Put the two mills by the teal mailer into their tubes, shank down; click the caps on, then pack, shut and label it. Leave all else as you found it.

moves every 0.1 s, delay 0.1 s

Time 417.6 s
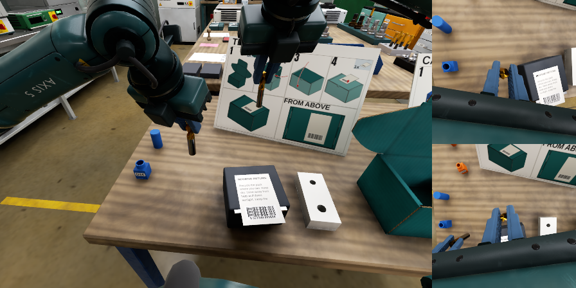C541 R522537343498588547600499506011e593513304 L487558331519588543592500461015e409539298

B504505506
B505505507
B505506508
B505506509
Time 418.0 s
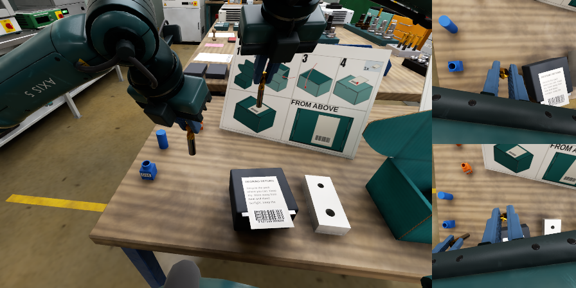C541 R522537343498588547600499506011e593513304 L487558331519588543592499461015e410539298

B505507510
B506507510
B507507510
B507508511
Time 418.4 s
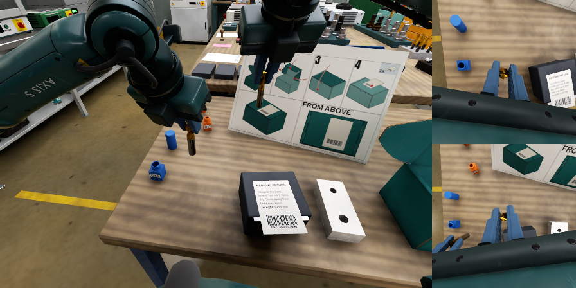C541 R522537343498588547600499506011e593513304 L487558331519588543592500461015e410539298

B507508512
B507508512
B507508512
B507509512
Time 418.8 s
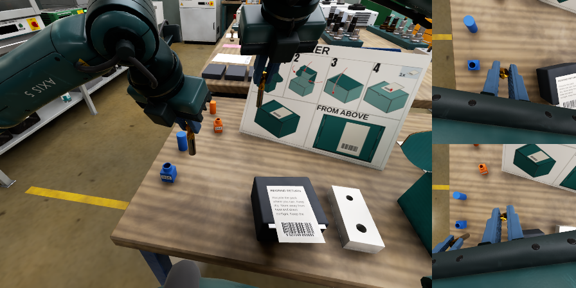C541 R522537343498588547600499506011e593513303 L487558331519588543592500461015e410539298

B507509512
B507509512
B507508512
B507508512
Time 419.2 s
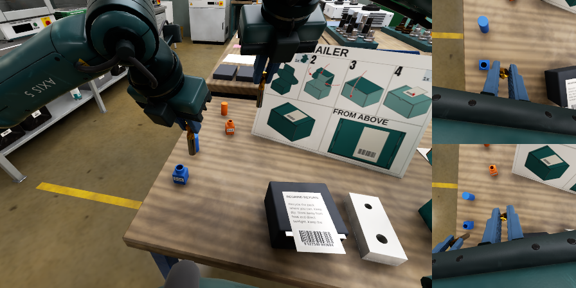C541 R522537343498588547600499506011e593513303 L487558331519588543592499461015e410539298

B507508512
B506508511
B506507510
B506507510
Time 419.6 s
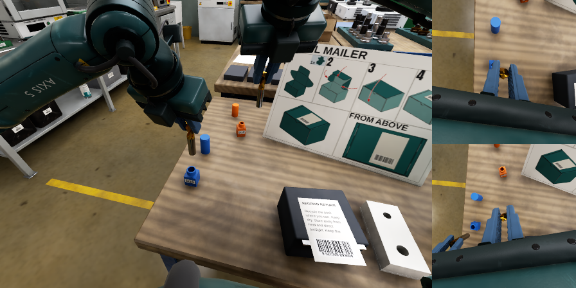C541 R522537343498588547600499506011e593513304 L487558331519588543592499461015e410539298

B505506509
B505506508
B504505507
B504505507
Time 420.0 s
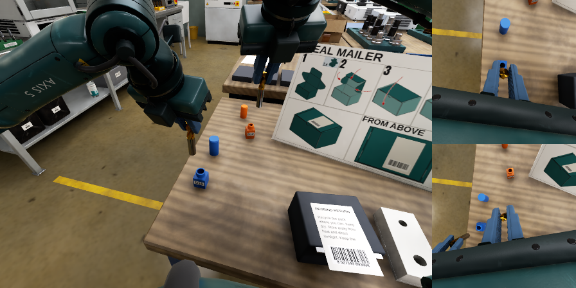C541 R522537343498588547600499506011e593513304 L487558331519588543592500461015e409539298

B503504506
B503503505
B502502504
B502502503
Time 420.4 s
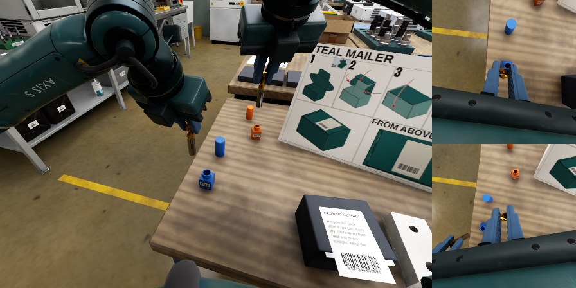C541 R522537343498588547600499506011e593513304 L487558331519588543592499461015e409539298

hold
hold
hold
hold
